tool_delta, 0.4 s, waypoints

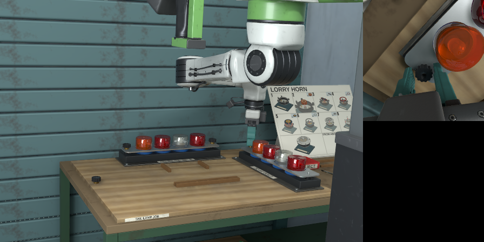R 276 431 1819, 0 100 0, -19 0 -98, 33. Base. Camera 511, 1 20 98, 100 -5 0

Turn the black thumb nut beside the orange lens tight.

R500500500500500396500 B500500500
